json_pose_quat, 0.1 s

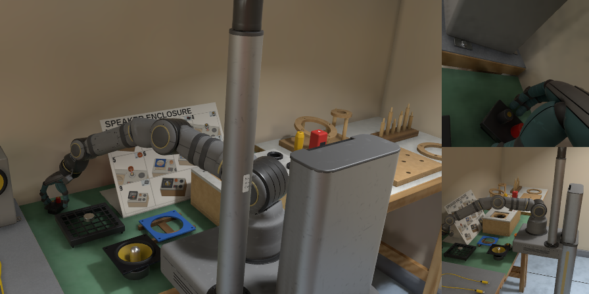R 642 295 28, -1 1 -100, 79 62 -1, 50, tips 13 8 104, 20 71 106, 5 70 105. Base. Camera -610 590 729, 75 -54 -38, -57 -82 5
{"arm": {"position": [0.642, 0.295, 0.028], "rotation": [0.007, -0.438, -0.899, 0.000], "gripper": 0.050, "thumb": [0.013, 0.008, 0.104], "index": [0.020, 0.071, 0.106], "middle": [0.005, 0.070, 0.105]}, "base": [0.000, 0.000, 0.000]}

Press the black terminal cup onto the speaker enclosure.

{"arm": {"position": [0.641, 0.295, 0.024], "gripper": 0.044, "thumb": [0.013, 0.012, 0.104], "index": [0.020, 0.069, 0.106], "middle": [0.005, 0.068, 0.105]}}
